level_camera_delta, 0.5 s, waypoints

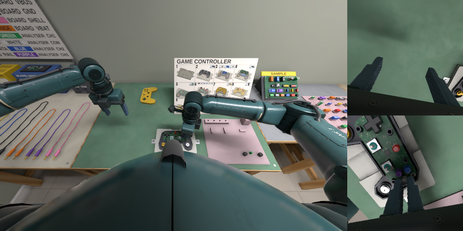R 66 488 277, 0 100 0, 27 0 96, 9. L -259 407 341, 0 100 0, 100 0 -1, 75. Base. Head 0 52. Camera 535, 0 78 62, 100 0 0

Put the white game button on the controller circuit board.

R500506500500500500499 L500500500 B500500500
